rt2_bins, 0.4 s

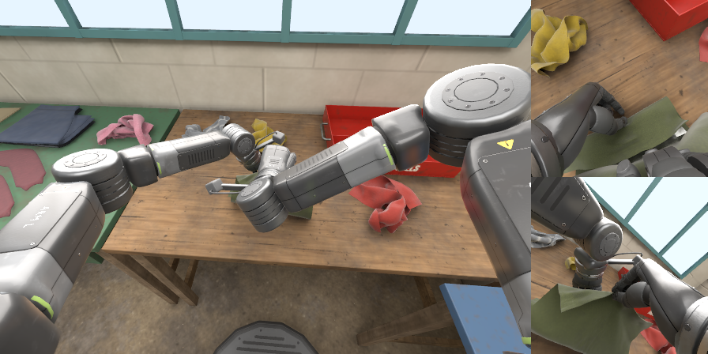R 498 15 955, 53 -8 -85, 84 -12 53, 0, tips 14 40 125, 21 51 126, 4 50 126, -13 47 121, -27 49 109. L 532 12 819, -46 -35 -81, -89 15 44, 0, tips 15 -37 124, 16 -57 126, 6 -44 74, -10 -40 66, -21 -39 60. Base. Head 4 46. Camera 95 6 1377, 66 5 -75, 7 -100 0

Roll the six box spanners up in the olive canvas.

0 128 128 128 128 128 128 255 128 128 128 128 128 128 128 128 128 128 128 128 128 128 128 136 133 132 128 127 128 247 128 128 128 128 128 128 128 128 128 128 128 128 128 128 128 128 128 128 128 128
